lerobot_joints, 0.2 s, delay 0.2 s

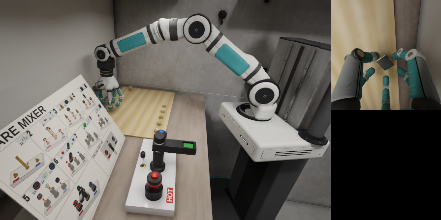R joints 21 48 67 0 65 58, 692 -236 44, 0 0 -100, 20 -98 0, 60, tips 0 -38 147, 36 -11 146, 22 31 146, -22 31 146, -36 -12 147. Torso joints 583. Base. Camera 577 654 501, -17 -86 -48, -99 15 7
{"j1.pos": 20.6, "j2.pos": 47.9, "j3.pos": 66.5, "j4.pos": 0.2, "j5.pos": 65.4, "j6.pos": 57.7, "grip.pos": 38, "thumb_x.pos": 0.0, "thumb_y.pos": -37.8, "thumb_z.pos": 146.6, "index_x.pos": 36.3, "index_y.pos": -11.5, "index_z.pos": 146.2, "middle_x.pos": 22.4, "middle_y.pos": 30.5, "middle_z.pos": 146.5, "ring_x.pos": -22.2, "ring_y.pos": 31.0, "ring_z.pos": 146.4, "little_x.pos": -36.0, "little_y.pos": -11.6, "little_z.pos": 146.8, "t1.pos": 583.4, "forward.pos": 0.0, "left.pos": 0.0, "turn_left.pos": 0.0}

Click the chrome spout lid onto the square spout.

{"j1.pos": 20.5, "j2.pos": 48.8, "j3.pos": 66.9, "j4.pos": 0.2, "j5.pos": 64.1, "j6.pos": 57.7, "grip.pos": 35, "thumb_x.pos": 0.0, "thumb_y.pos": -36.4, "thumb_z.pos": 146.6, "index_x.pos": 35.9, "index_y.pos": -11.4, "index_z.pos": 147.2, "middle_x.pos": 21.2, "middle_y.pos": 29.2, "middle_z.pos": 146.4, "ring_x.pos": -22.1, "ring_y.pos": 29.8, "ring_z.pos": 146.4, "little_x.pos": -33.8, "little_y.pos": -11.4, "little_z.pos": 146.8, "t1.pos": 583.4, "forward.pos": 0.0, "left.pos": -0.1, "turn_left.pos": 0.0}
